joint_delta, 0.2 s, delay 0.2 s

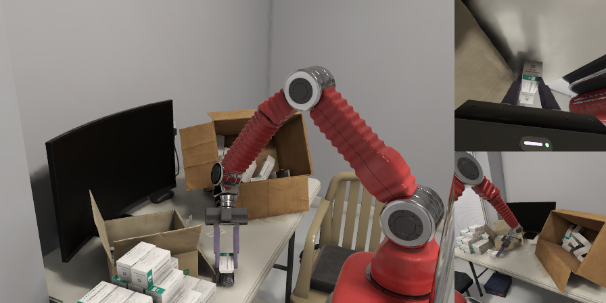R joints 11 41 104 34 64 -148, 490 47 774, -27 56 -78, -91 -41 1, 42. Camera 47 1011 1490, 40 -86 -32, -91 -42 0

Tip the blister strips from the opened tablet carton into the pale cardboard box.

R504484490506538505497
